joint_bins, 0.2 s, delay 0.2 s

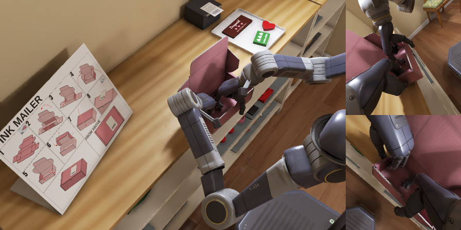R joints 12 42 -62 101 23 -99 49, 428 7 825, -22 0 -97, 96 16 -22, 63, tips 15 8 124, 24 85 126, 6 87 124, -10 41 66, -21 39 60. L joints 44 48 -63 89 77 -85 -60, 472 114 837, 8 -5 -100, -2 100 -5, 4, tips 15 -39 123, 23 -56 124, 4 -58 124, -10 -43 56, -22 -42 51. Torso joints 514. Base. Camera 82 767 1816, 38 -48 -79, -77 -63 1

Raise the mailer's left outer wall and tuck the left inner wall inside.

128 128 128 128 128 128 128 207 128 128 128 128 128 128 128 128 128 128 128 128 128 128 128 128 126 126 127 124 130 126 0 128 127 128 128 128 128 128 128 128 128 128 128 128 128 128 128 128 128 128
